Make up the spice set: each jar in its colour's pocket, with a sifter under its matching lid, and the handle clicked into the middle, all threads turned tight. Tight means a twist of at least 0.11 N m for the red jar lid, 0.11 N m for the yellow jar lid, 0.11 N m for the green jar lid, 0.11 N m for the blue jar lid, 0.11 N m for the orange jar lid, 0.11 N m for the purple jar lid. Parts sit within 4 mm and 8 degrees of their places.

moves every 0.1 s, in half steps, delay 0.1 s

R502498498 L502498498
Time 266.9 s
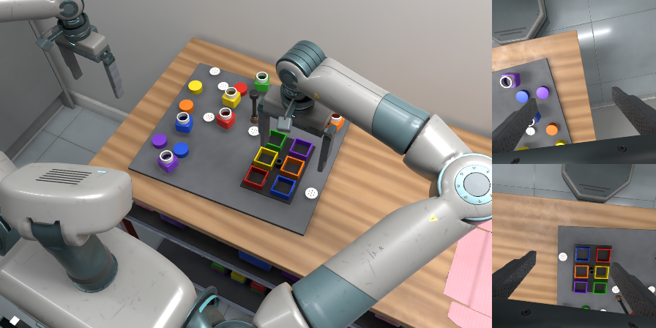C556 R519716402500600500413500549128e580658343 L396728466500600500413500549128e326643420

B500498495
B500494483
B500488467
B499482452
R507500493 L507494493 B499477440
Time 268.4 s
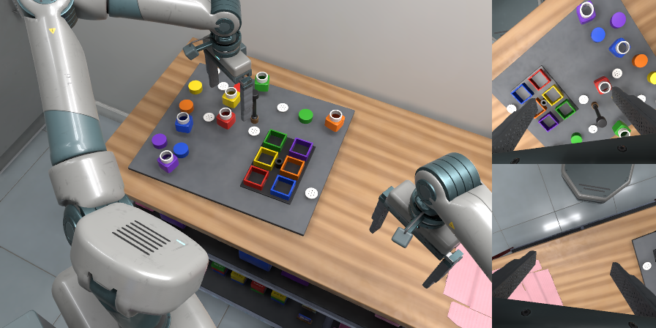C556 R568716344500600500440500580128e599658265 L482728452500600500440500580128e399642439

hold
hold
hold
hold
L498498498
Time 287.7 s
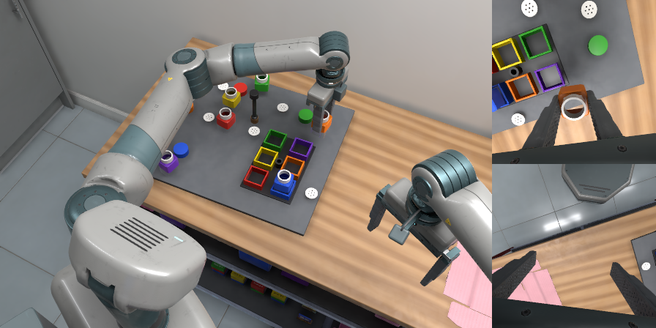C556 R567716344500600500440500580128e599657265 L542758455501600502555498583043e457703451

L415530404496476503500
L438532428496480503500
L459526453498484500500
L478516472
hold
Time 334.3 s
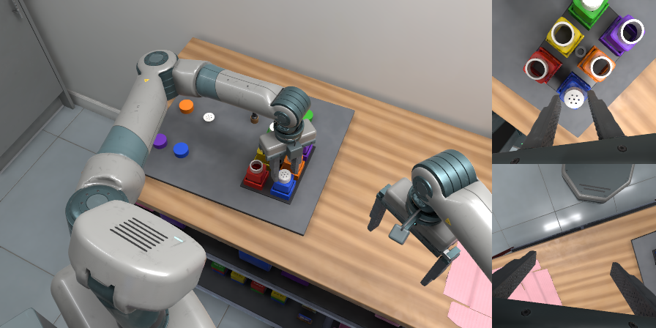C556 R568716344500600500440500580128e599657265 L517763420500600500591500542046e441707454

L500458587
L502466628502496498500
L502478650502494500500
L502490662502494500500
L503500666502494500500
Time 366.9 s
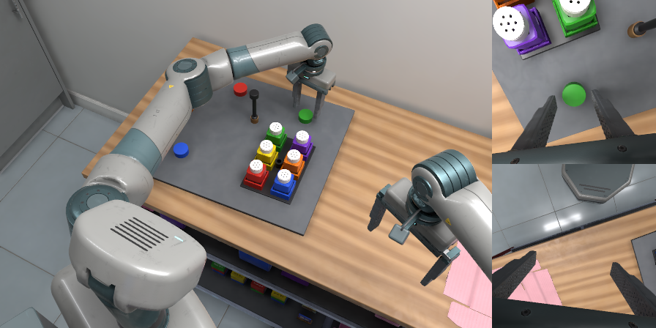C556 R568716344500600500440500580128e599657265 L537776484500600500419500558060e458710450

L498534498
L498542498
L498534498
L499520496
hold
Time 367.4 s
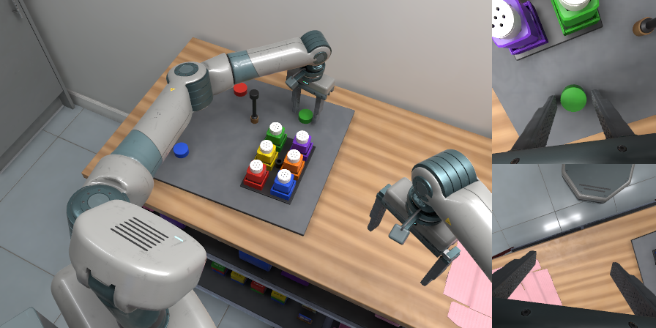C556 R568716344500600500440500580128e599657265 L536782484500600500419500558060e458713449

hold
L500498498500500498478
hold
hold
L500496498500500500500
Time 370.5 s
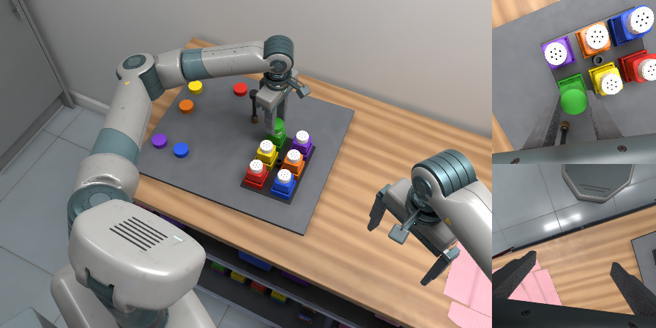C556 R567716344500600500440500580128e599657265 L512764459500600500442500418042e428711455

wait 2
L500496498
L500490498
L500494498
L500502498
hold
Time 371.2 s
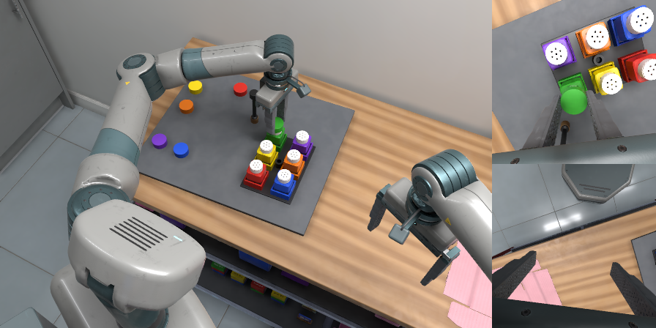C556 R568717344500600500440500580128e599657265 L513763460500600500442500418042e429711455

hold
hold
L500498498
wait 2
L500504498
L500510498500506500500e506496501
L500510498500546500500e503480504
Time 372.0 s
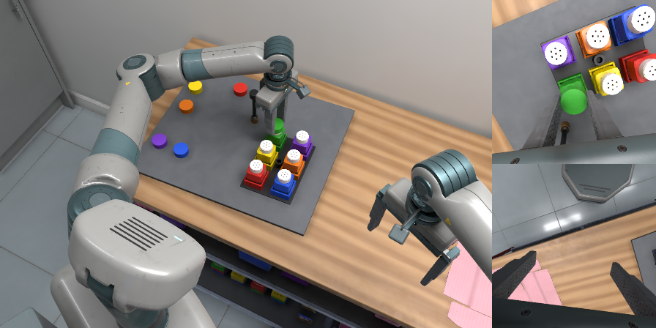C556 R568716344500600500440500580128e599657265 L513765460500600500442500419042e428711455

L500504498500592500500e501476504
L499500496500628500500
L499500496500640500500
L500500498500644500500
L500500498500646500500
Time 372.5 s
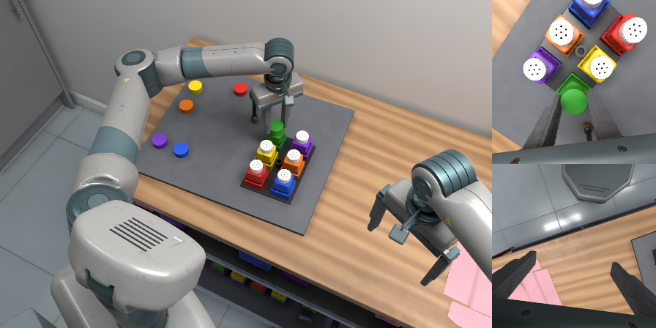C556 R568716344500600500440500580128e599657265 L513766460500600500402500478042e428708455

L500500498500646500500e504492501
L499500496500646500500
L497500496500646500500
L497500496500646500500
L498500498500646502500
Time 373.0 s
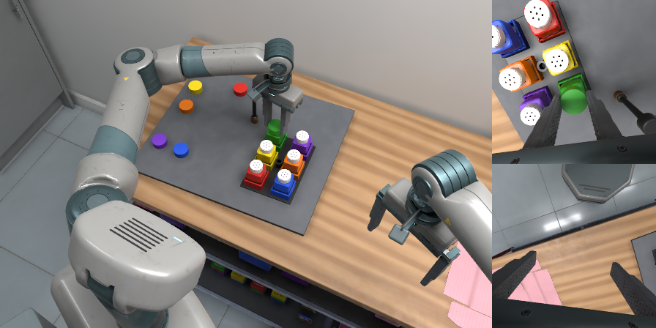C556 R568716344500600500440500580128e599657265 L513766460501600500434500575042e427706455

L498500498500644502500e508494500
L498500498500644502500
L498500498500646500500
L498500498500646500500
L498500498500646500500e506494501
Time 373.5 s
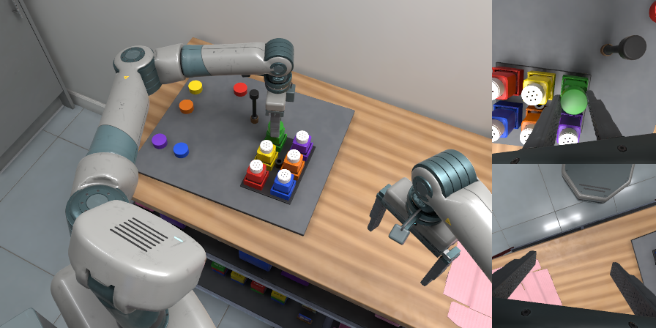C556 R568716344500600500440500580128e599657265 L513766460500600500523500597042e427705455

L498500498500646502500
L498500498502646502500
L498500498502646500500
L498500498500644500500
L498500498500644500500e508494500
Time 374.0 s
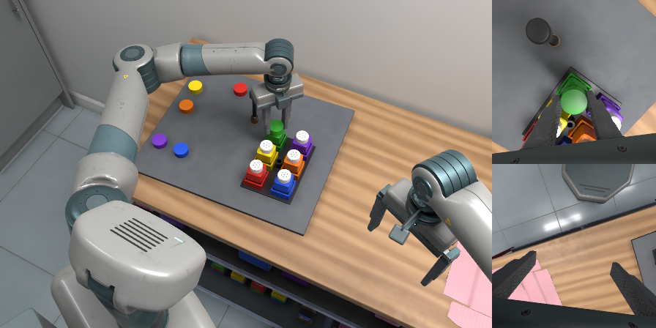C556 R568716344500600500440500580128e599657265 L513766459501600500599499515042e427704456

L498500498500646502500
L498500498502646500500
L498500498502646500500
L500500498500642500500
L500500498500608502500
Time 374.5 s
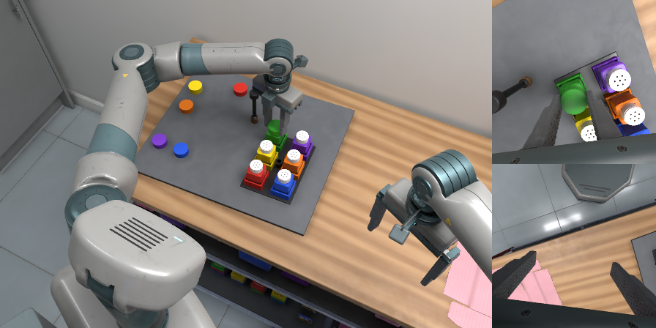C556 R568716344500600500440500580128e599657265 L513766459501600500569499428042e427704456

hold
L500500498502522500500
Le504492501
hold
L500500498500500500500
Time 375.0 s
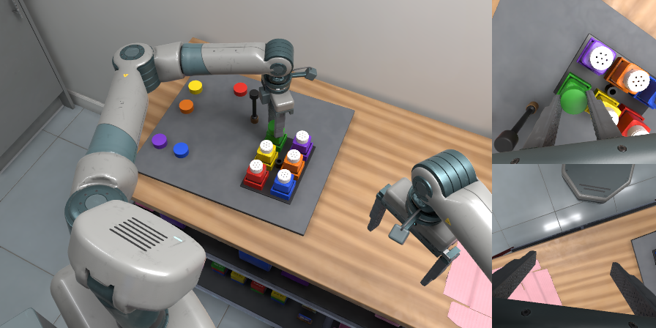C556 R568716344500600500440500580128e599657265 L513766459500600500528500404042e427703456

hold
hold
L500500498500496500511
L500498498502486500500
L500498498502446500500
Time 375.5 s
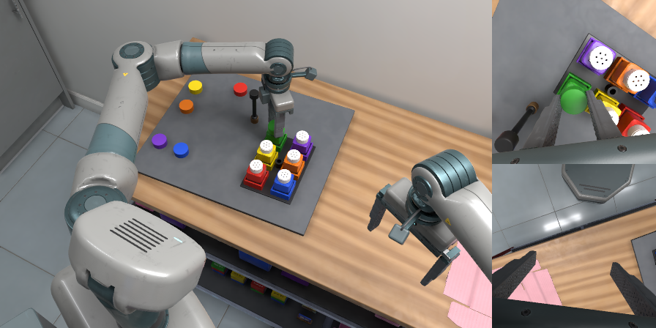C556 R568716344500600500440500580128e599658265 L513767460500600500529500404053e427702456

L500496498502404500500
L499496496500372500500
L499498496500360500500
L500498498500356500500
L500498498500354500500e506506499
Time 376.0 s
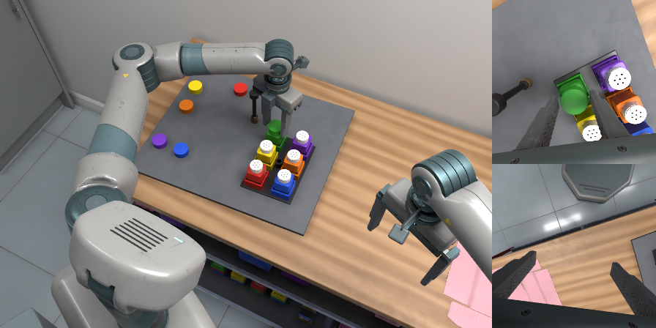C556 R567716344500600500440500580128e599657265 L513767460500600500587500450053e427704456

L500498498500354500500
L500496498500354500500
L500496498500356500500e504504499
L500496498502356500500
L499498496502356500500
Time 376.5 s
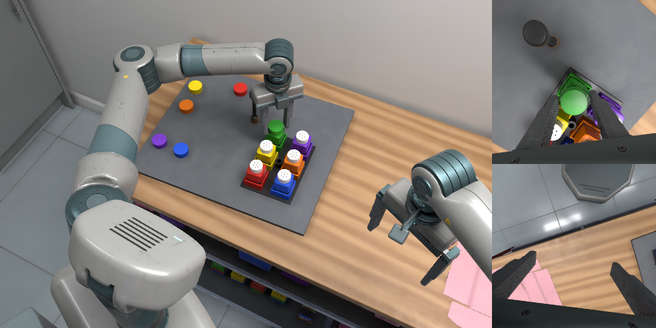C556 R568716344500600500440500580128e599657265 L513766460500600500590500543053e427705455

L499498496500354500500
L499498496500354500500e504506499
L500496498500354500500
L500496498500354500500
L500496498500354500500e504506499
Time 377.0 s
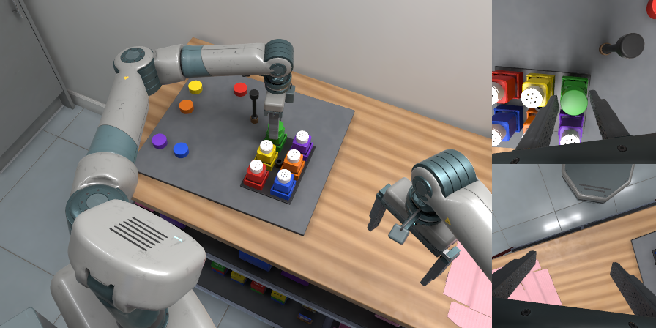C556 R568716344500600500440500580128e599657265 L512767460500600500507500600053e427706455

L499498496500356500500
L499498496500356500500
L499498496500356500500e504504499
L500498498500354500500
L500498498500364500500
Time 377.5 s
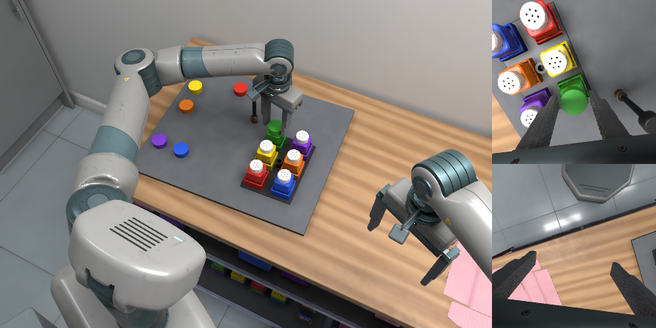C556 R568716344500600500440500580128e599657265 L513766459500600500411500545053e428707455

L500498498500406500500
L500498498500452500485
L500496498500488500500
L500496498500514500500
L499496496500556500500
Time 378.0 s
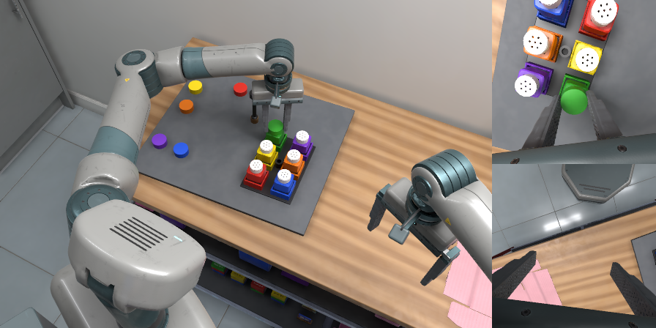C556 R568716344500600500440500580128e599657265 L513767460500600500400500495043e428708455

L500498498502600500500
L500498498500630500500e504492501
L500498498500642500500
L500498498500644500500
L499498496500644500500
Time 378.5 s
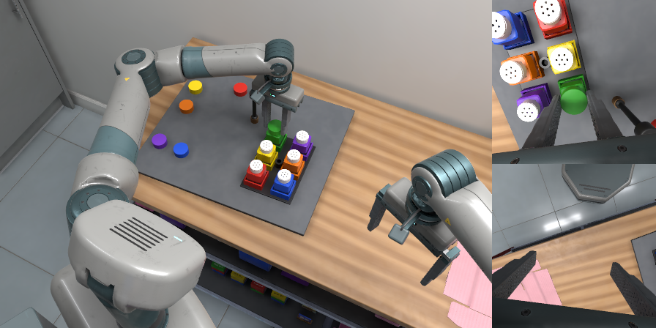C556 R567716344500600500440500580128e599657265 L513767460500600500419500558043e428707455

L499498496500646500500
L499498496500646500500e506492501
L499498496500646500500
L497498496500644500500
L498498498500644500500
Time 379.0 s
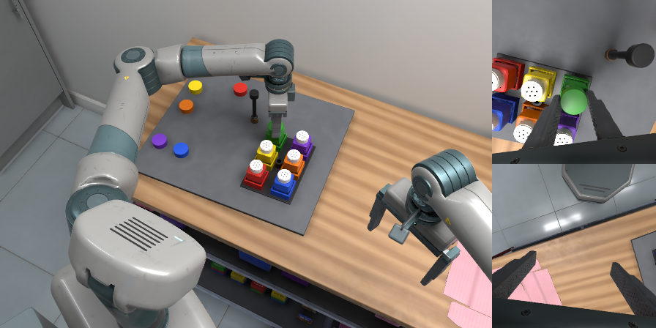C556 R568716344500600500440500580128e599657265 L513767460500600500511500599043e428706455

L500498498500646500500
L500498498500646500500e506492501
L500498498500646500500
L500498498500646500500
L498498498500644500500
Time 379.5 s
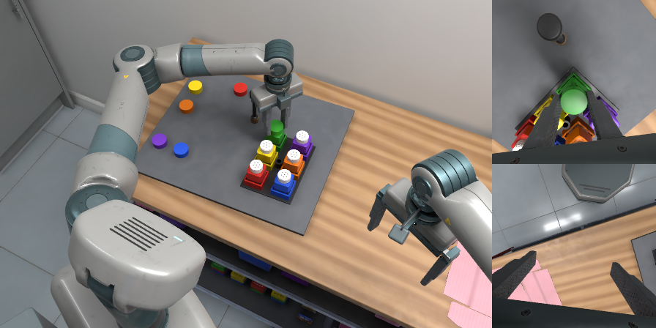C556 R568716344500600500440500580128e599657265 L513767460500600500592500538043e427704456

L498498498502644500500
L498498498502644500500e506494501
L498498498502646502500
L500496498500646502500
L500498498500632502500
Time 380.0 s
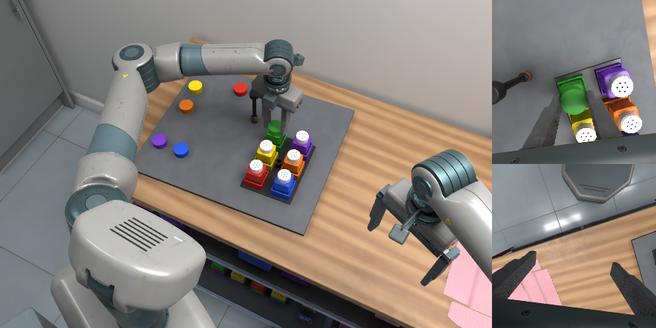C556 R568717344500600500440500580128e599657265 L513767460501600500578499438043e427704456

L498498498500588500500
L498498498502546500500
hold
hold
hold
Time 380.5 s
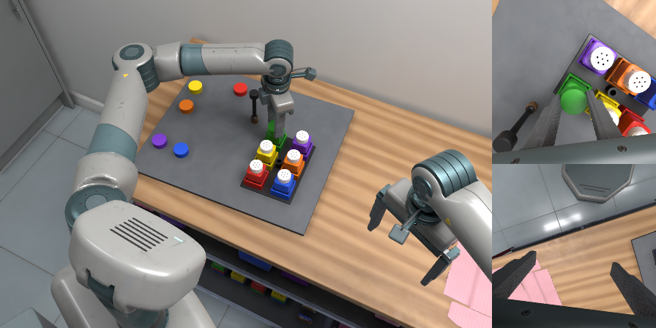C556 R568716344500600500440500580128e599657265 L513767460501600500529500404042e427704456

L500498498500502500511
hold
hold
hold
L499496496
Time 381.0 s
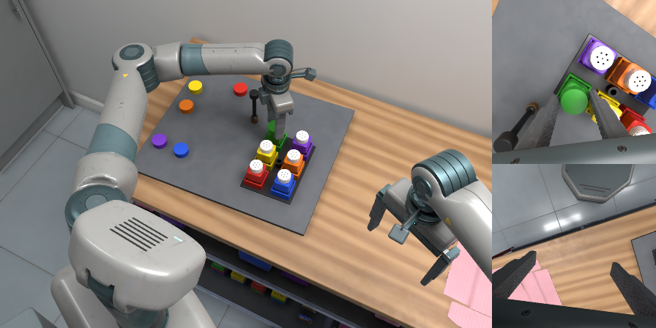C556 R568716344500600500440500580128e599657265 L512767460501600500528500404053e427704456

L499482496
L497464496500498500507
L481444497500486500500
L456430494500470500500e470466502
L417434489500444502500
L379452482500422500500
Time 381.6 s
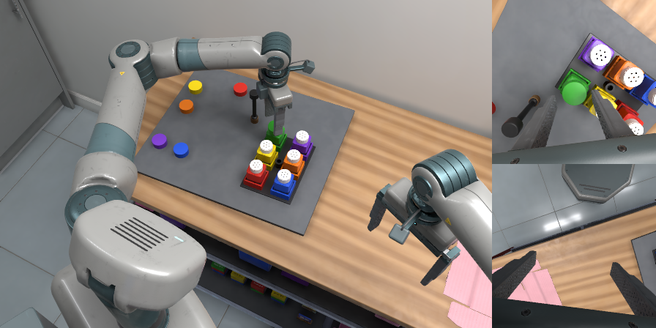C556 R568716344500600500440500580128e599657265 L509758459501600500538500407060e421699456

L350484481500404500500
L337510480500394500500
L337534480498390500500
L342552481498390500500
L350566481498390500500
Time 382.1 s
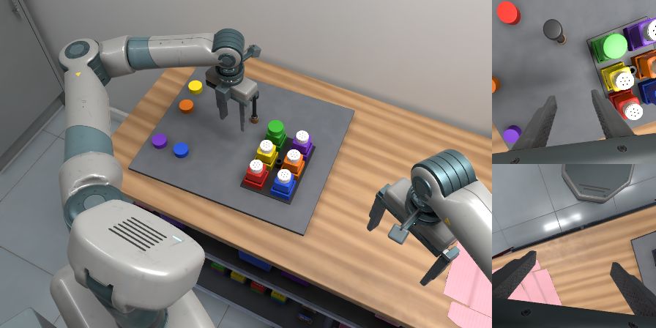C556 R567716344500600500440500580128e599657265 L481757456501600501586500448060e395697451

L356574480498392502500
L372570481498396502500
L391564484500404502500
L419548489500422500500
L444532492500444500500
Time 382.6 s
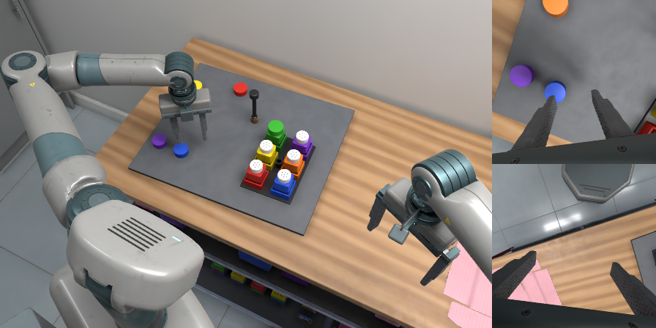C556 R567716344500600500440500580128e599657265 L450773453500600500595500530060e365693437

L466516494500468500500
hold
hold
hold
L502516500
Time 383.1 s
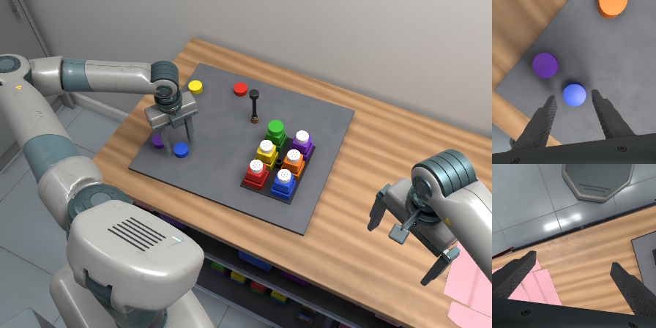C556 R568716344500600500440500580128e599657265 L444776452500600500588500548060e362692434

L502534500500500500500
L502542500
L500534498
L500520498
hold
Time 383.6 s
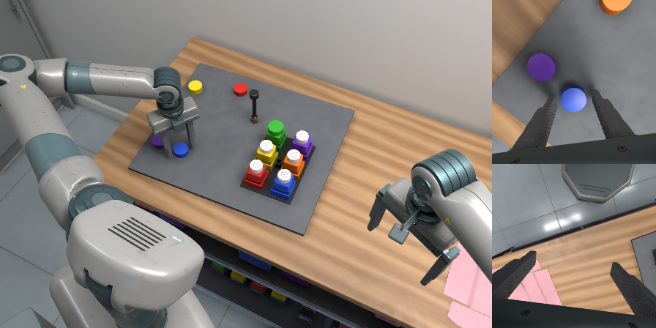C556 R568716344500600500440500580128e599657265 L444783453500600500588500548060e364693436

hold
L500498498500500500478
hold
hold
hold
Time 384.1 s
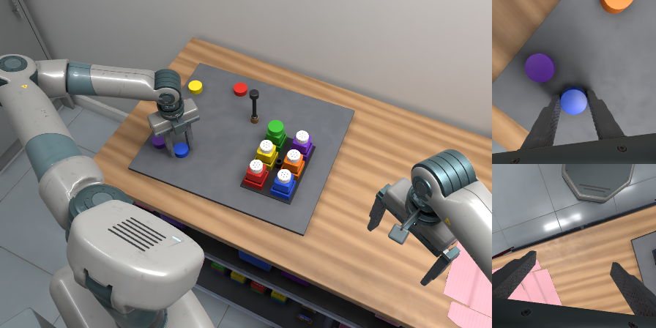C556 R567716344500600500440500580128e599657265 L444783453500600500588500548042e364693436

L500496498
L500486498
L501474496500498500500
L515458491500488500500
L532444484500472500500
L558436473500444500500
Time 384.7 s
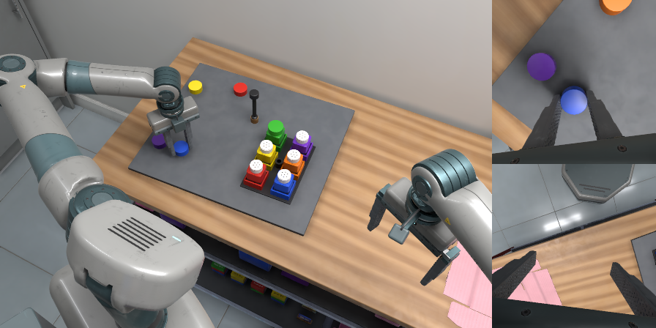C556 R567716344500600500440500580128e599657265 L445779452500600500586500551042e364693436

L577432463500418502500
L588438457500400502500
L590446457500392500500e583518550
L590456457500388500500e586516547
L590460457500386500500e594510545
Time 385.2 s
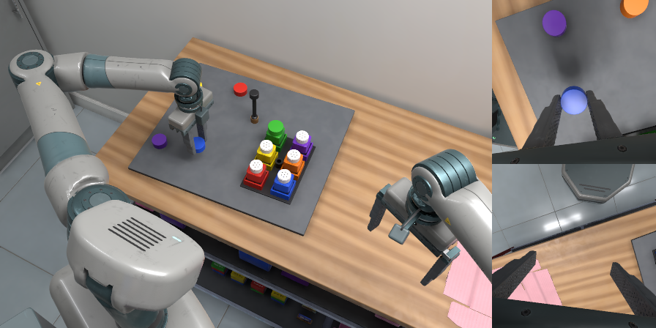C556 R568716344500600500440500580128e599657265 L462767445500600500539500592042e378696445

L591464456500386500500e602510544
L593468456500386500500
L593472454500386500500
L595476454500384500500
L597480453500382500500
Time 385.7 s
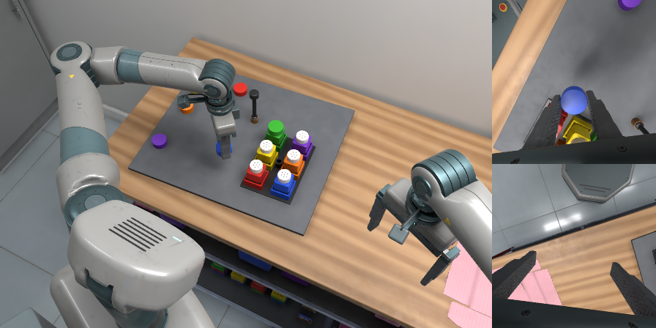C556 R568716344500600500440500580128e599657265 L481760436500600500458500591042e401699453

L599484453502380498500
L601488452502380498500e619502516
L599492453502380498500e618502508
L595498454500378498500e616506502
L590502457500380498500e606510498
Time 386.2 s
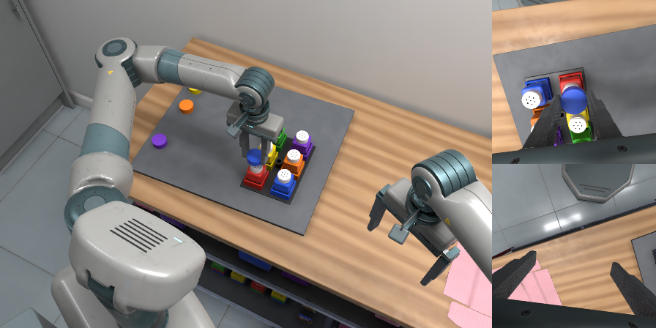C556 R568716344500600500440500580128e599657265 L502757427500600500404500526042e426700456

L575510464500392498500
L560508470500412498500
L541506480500436498500
L526504485500460500500
L513500492500478500500
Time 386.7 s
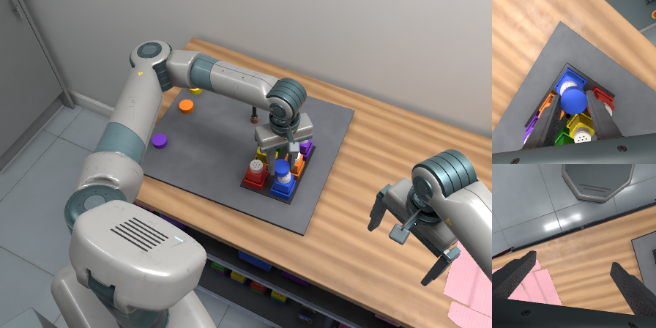C556 R568717344500600500440500580128e599657265 L516759420500600500407500463042e439702455

hold
hold
hold
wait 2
L498506498502502500500
L498516498
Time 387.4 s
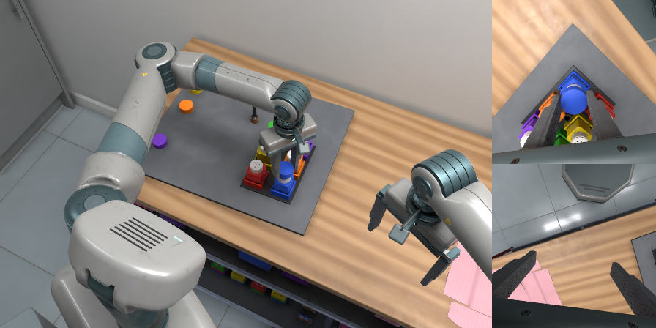C556 R568716344500600500440500580128e599657265 L517759419500600500411500454042e441702455

L498524498
L498526498
hold
L498508498
hold
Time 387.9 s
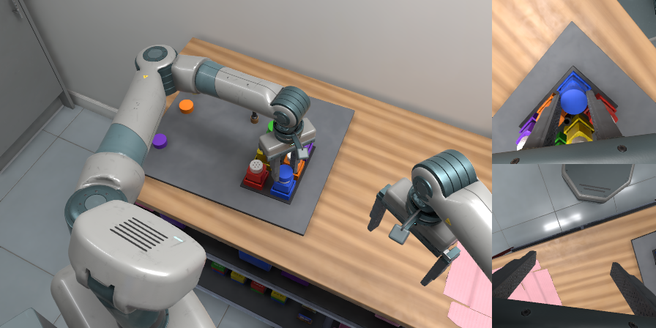C556 R568716344500600500440500580128e599657265 L517764420500600500411500455042e440704455

hold
hold
L500504498
L500510498500508500500
L500510498500548500500
L500506498500594500500
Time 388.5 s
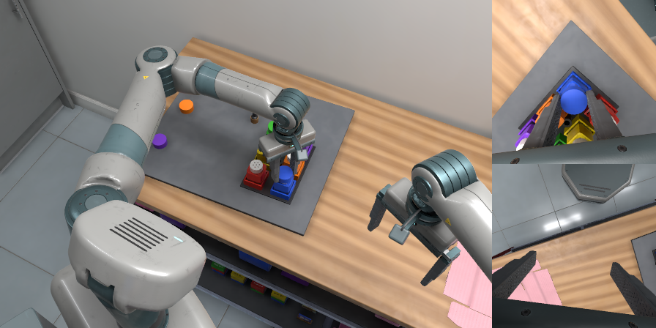C556 R568716344500600500440500580128e599657265 L517765420500600500410500457042e440705455

L498502498500628500500e502496500
L498502498500640500500
L500502498500644500500
L500502498500646500500e506492499
L500502498500646502500
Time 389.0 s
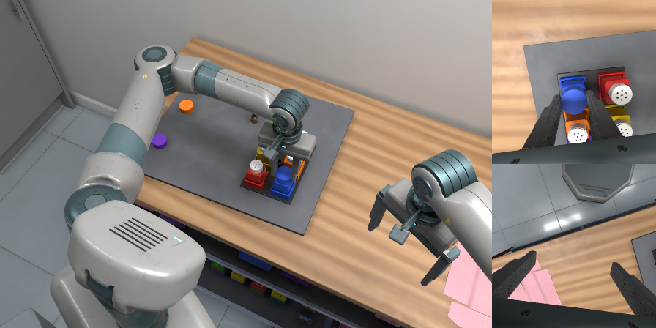C556 R568716344500600500440500580128e599657265 L517766420500600500417500555042e440704455

L500502498500646500500
L498502498500646500500
L498502498500646500500
L498502498500646500500
L500502498500646500500e508494499
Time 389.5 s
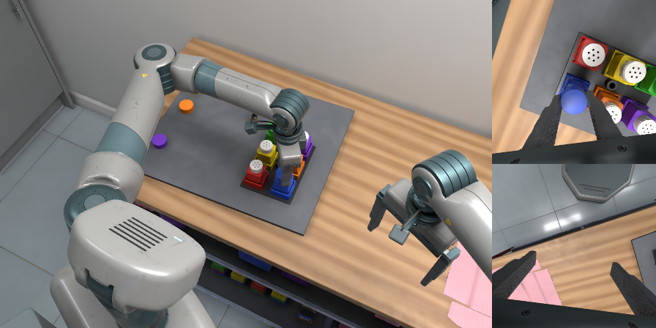C556 R568716344500600500440500580128e599657265 L517766420500600500509500600042e440703455

L500502498500646500500
L500502498500646500500
L500502498502646500500
L498502498502646500500
L498502498500646500500e506494499
